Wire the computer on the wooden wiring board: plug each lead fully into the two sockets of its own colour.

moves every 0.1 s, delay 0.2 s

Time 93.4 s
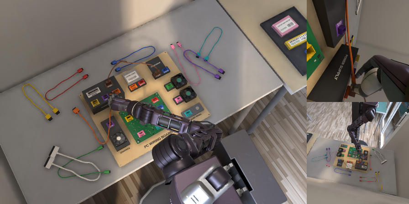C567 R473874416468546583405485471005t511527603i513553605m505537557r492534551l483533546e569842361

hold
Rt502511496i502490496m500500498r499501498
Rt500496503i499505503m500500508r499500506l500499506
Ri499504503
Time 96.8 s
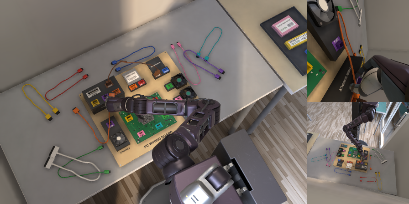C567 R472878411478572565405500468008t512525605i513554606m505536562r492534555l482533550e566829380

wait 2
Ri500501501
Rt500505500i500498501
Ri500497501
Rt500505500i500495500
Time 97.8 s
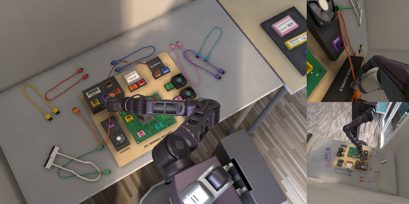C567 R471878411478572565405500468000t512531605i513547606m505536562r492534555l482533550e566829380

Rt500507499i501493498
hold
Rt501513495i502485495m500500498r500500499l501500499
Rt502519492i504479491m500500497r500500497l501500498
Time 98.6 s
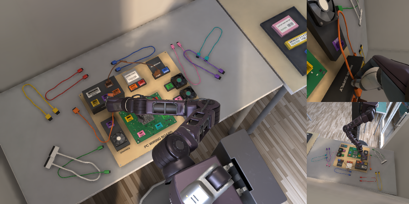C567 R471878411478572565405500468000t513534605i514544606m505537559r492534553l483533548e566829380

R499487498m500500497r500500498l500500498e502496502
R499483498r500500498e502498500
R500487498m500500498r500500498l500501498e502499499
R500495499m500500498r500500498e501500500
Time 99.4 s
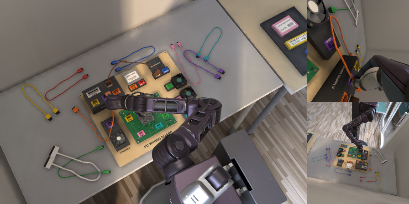C567 R471872411478572565405500468000t513534605i514544606m505537554r492534548l482534544e567828380

hold
hold
Rr500501499
R500499499
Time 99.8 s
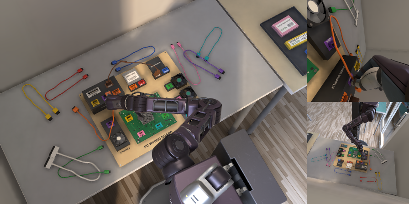C567 R471872411478572565405500468000t513534605i514544606m505538553r491535547l482535543e567828380

R505497498498500499500r500501500e504496500
R513494497495500497500e509490500
R517494499489500494500e508481507
R516496505482501490500e500472519
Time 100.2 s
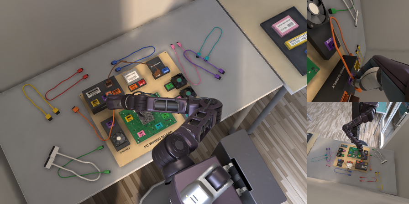C567 R473871411479574564405500468000t513534605i514544606m505538553r491536547l482535543e568827380

R519498512478502487500e496475519
R526498517476503486500e497487510
R537497520481503490500e505501495
R545497522489503496500e514513481
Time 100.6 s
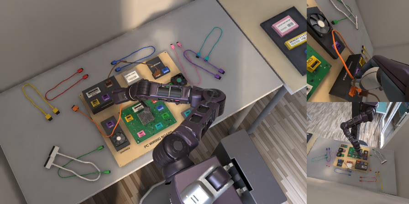C567 R482871414492590543405507469000t513534605i514544606m505538553r491536547l482535543e569818385

R546505520501503503500e518530464
R541517516513503509500e515546448
R528532509516502510500e505547448
R515543503513501507500e495537461
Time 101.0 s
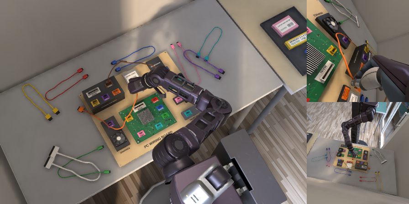C567 R501873424493592537404504473000t513534605i514544606m505538553r491536547l482535543e575828372

R505543501508500504500
R500535500
R500521499
R500508498
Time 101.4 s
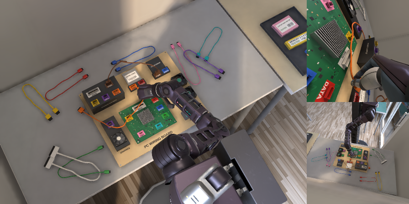C567 R505888425487587548403500474000t513534605i514544606m505538553r491536547l482535543e573839361

hold
hold
hold
hold
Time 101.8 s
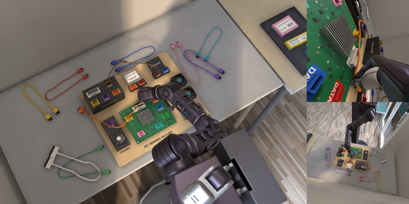C567 R505892425487586549403500474000t513534605i514544606m505538553r491536547l482535543e572841360

hold
Rt501516493i503483492m500500501r500500501l500499501
Rt500502498i500498498m500499504r500500503l500500502
Rt500487500i499513500m500500505r500498506l501498505
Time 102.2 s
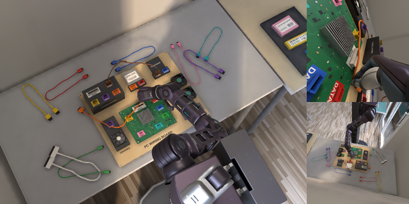C567 R505892425487586549403500474000t513534605i514544606m505538553r491536547l482535543e572841360

Rt500483500i499518500m500499507r500498507l501498506
Rt500482500i499519499m500500504
Rt500490500i499510500l500499502
Rt500497500i500502500m500500503r500500501l500500501
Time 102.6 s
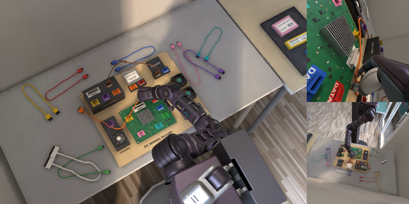C567 R505892425487586549403500474015t513520605i513560605m505537560r492534554l482533549e572841360

hold
R499499499
R499497499
R499492500
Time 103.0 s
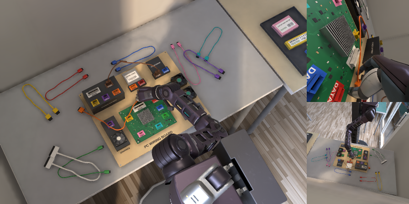C567 R505892425487586549403500474020t513517605i513562605m505536562r492534555l482533550e572841360

R499485502
R498480505
R497478508
R497483507
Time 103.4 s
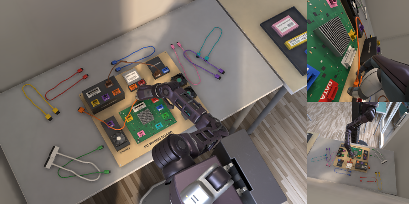C567 R505888426487586549403500474020t513517605i513562605m505536563r492534555l482533550e573839361

R498492503
hold
R500499499
hold
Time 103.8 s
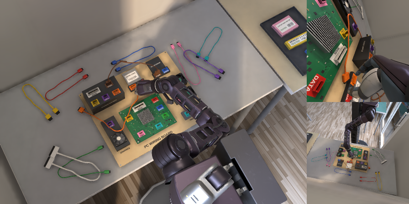C567 R504882429487586548403500474020t513517605i513562605m505536563r492534555l482533550e573837364

R499490499
R498477498
R487470490499496500500
R471473477497491501500
R459479468495487501500e489499514
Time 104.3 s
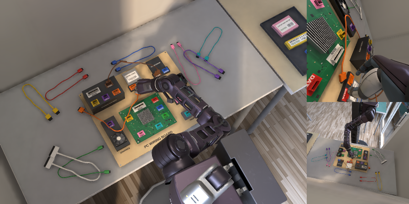C567 R504876428487586549404500474020t513517605i513562605m505536563r492534555l482533550e575834366

R455483464495485501500
R455485462495484502500
R458488460495484502500
R459490458496484502500
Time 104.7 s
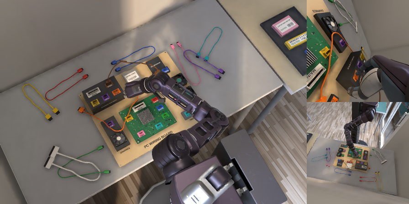C567 R487868415477589540410497456020t513517605i513562605m505536563r492534555l482533550e569833373

R460491456496483502500
R461493455497483502500
R463494454497482502500
R465495452497482502500e470509510
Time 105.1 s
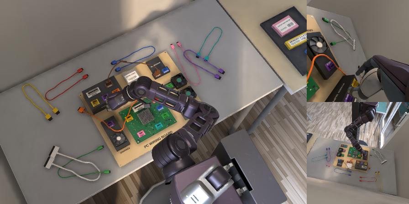C567 R470864397467590528423491436020t513517605i513562605m505536563r492534555l482533550e560835379

R467496451498481503500
R468497449499480503500
R470497448499480503500
R473498447500479502500
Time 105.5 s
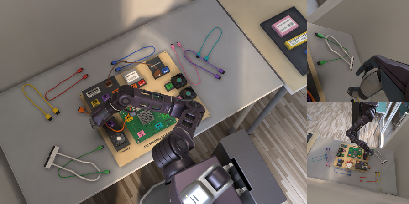C567 R457862380459590517440488421020t513517605i513562605m505536563r492534555l482533550e550837382

R476498446500478503500
R479499445501476503500
R482499444502475503500
R486500444503474504500
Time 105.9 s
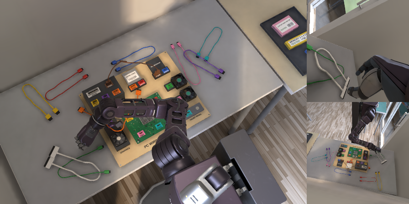C567 R445861357453588503467486407020t513517605i513562605m505536563r492534555l482533550e535839385

R490500446504473504500e457498497
R496500451506472504500e458496496
R500499456507471503500e457485502
R504500465508472503500e460478505
